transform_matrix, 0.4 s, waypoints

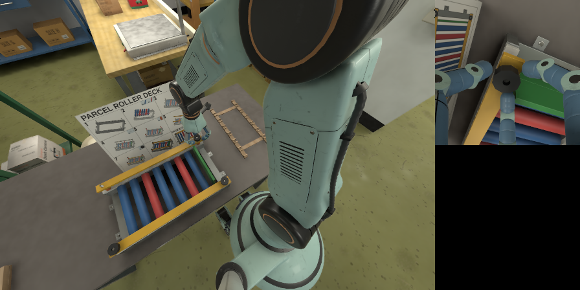R 374 75 110, 0 0 -100, -99 11 0, 38, tips 0 -27 146, 24 13 147, -23 14 147. Base. Head -31 60. Camera 30 176 645, 43 -26 -87, -51 -86 0
matrix: -0.114 -0.993 -0.001 0.374 -0.993 0.114 0.003 0.075 -0.003 0.002 -1.000 0.110; gripper: 0.038; thumb: 0.000 -0.027 0.146; index: 0.024 0.013 0.147; middle: -0.023 0.014 0.147
base: 0.000 0.000 0.000
head: -0.539 1.050

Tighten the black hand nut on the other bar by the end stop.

matrix: -0.114 -0.994 -0.001 0.374 -0.993 0.114 0.004 0.075 -0.003 0.001 -1.000 0.110; gripper: 0.029; thumb: 0.000 -0.022 0.147; index: 0.020 0.011 0.147; middle: -0.019 0.012 0.147
head: -0.537 1.050
